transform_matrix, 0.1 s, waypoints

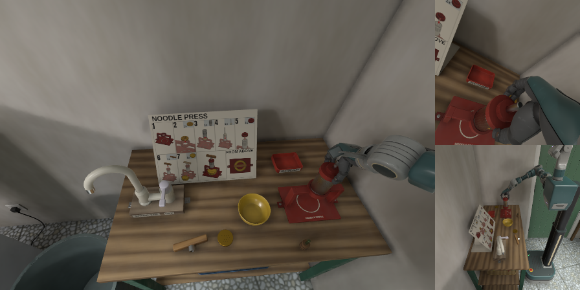R 454 -396 1030, -1 1 -100, 97 -23 -1, 59, tips 16 8 125, 24 82 126, 6 81 125, -10 42 57, -22 42 52. Base. Camera 131 -11 1542, 66 -5 -75, -7 -100 0
matrix: 0.234 0.972 -0.009 0.454 0.972 -0.234 0.014 -0.396 0.011 -0.012 -1.000 1.030; gripper: 0.059; thumb: 0.016 0.008 0.125; index: 0.024 0.082 0.126; middle: 0.006 0.081 0.125; ring: -0.010 0.042 0.057; little: -0.022 0.042 0.052
base: 0.000 0.000 0.000

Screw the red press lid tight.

matrix: 0.895 0.446 -0.002 0.451 0.446 -0.895 0.013 -0.399 0.004 -0.012 -1.000 1.030; gripper: 0.044; thumb: 0.016 0.026 0.123; index: 0.023 0.072 0.125; middle: 0.006 0.071 0.124; ring: -0.011 0.043 0.056; little: -0.021 0.041 0.052
